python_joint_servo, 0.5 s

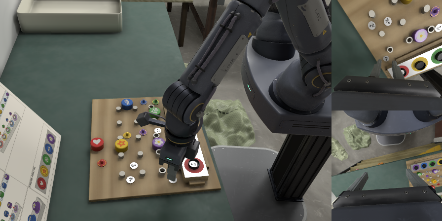R joints -14 7 28 107 -18 81 46, 312 -84 306, 0 0 -100, 0 100 0, 110. L joints -4 40 -46 98 15 42 115, 431 417 53, -1 0 -100, -39 -92 1, 30. Torso joints 528. Base. Camera 491 890 679, -4 -74 -67, -100 -2 7
right.servo_j([-0.237, 0.114, 0.480, 1.872, -0.317, 1.415, 0.810])
right.gripper.move(0.110)
left.servo_j([-0.067, 0.692, -0.796, 1.703, 0.267, 0.738, 2.006])
left.gripper.move(0.030)
torso.move(0.528)
base.move(0.000, 0.000, 0.000)

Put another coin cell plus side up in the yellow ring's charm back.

right.servo_j([-0.237, 0.115, 0.480, 1.871, -0.318, 1.415, 0.810])
left.servo_j([-0.029, 0.726, -0.765, 1.704, 0.291, 0.692, 1.984])
